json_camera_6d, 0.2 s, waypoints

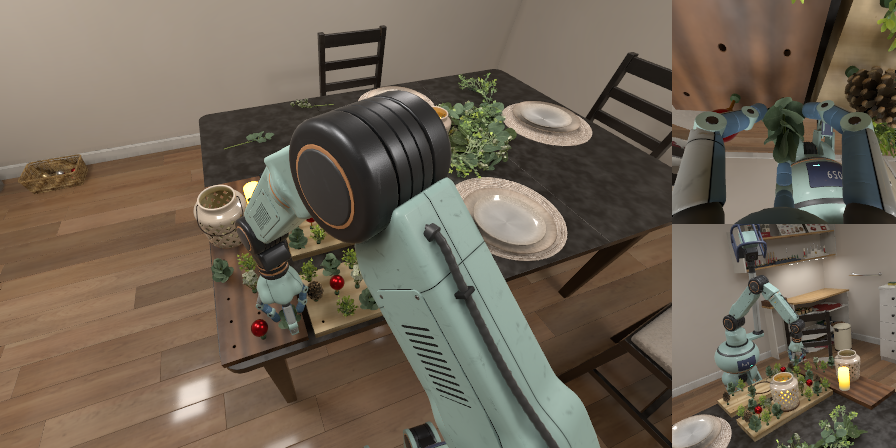R -107 214 699, 11 82 57, 99 -2 -17, 47, tips 0 -30 146, 28 16 146, -28 16 146. Base. Head -18 48. Camera 736, 0 -67 -74
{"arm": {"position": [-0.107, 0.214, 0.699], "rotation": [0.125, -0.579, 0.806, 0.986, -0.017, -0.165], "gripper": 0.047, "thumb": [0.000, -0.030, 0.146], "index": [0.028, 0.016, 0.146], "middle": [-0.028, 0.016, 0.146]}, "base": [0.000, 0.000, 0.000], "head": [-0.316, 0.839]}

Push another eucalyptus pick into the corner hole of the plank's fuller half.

{"arm": {"position": [-0.107, 0.206, 0.689], "rotation": [0.125, -0.578, 0.807, 0.986, -0.018, -0.165], "gripper": 0.032, "thumb": [0.000, -0.019, 0.142], "index": [0.012, 0.007, 0.140], "middle": [-0.012, 0.006, 0.140]}, "base": [0.000, 0.000, 0.000], "head": [-0.316, 0.839]}
